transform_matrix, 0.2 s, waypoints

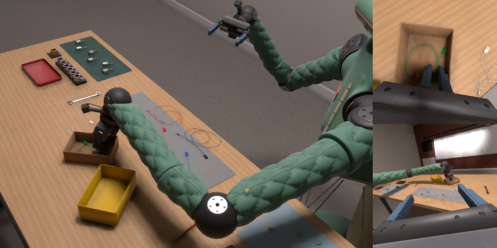R 604 -180 1104, 29 96 -7, 95 -28 10, 110. L 938 314 883, 41 3 -91, 1 -100 -3, 16. Camera 385 1342 1857, 18 -77 -61, -97 -25 3
right matrix: -0.078 0.955 0.287 0.604 0.098 -0.279 0.955 -0.180 0.992 0.102 -0.072 1.104; gripper: 0.110
left matrix: 0.913 0.011 0.408 0.938 -0.003 -0.999 0.034 0.314 0.409 -0.032 -0.912 0.883; gripper: 0.016

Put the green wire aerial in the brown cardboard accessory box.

right matrix: -0.079 0.955 0.287 0.604 0.098 -0.279 0.955 -0.180 0.992 0.104 -0.072 1.104
left matrix: 0.909 0.012 0.416 0.938 -0.003 -0.999 0.034 0.316 0.416 -0.032 -0.909 0.909; gripper: 0.020
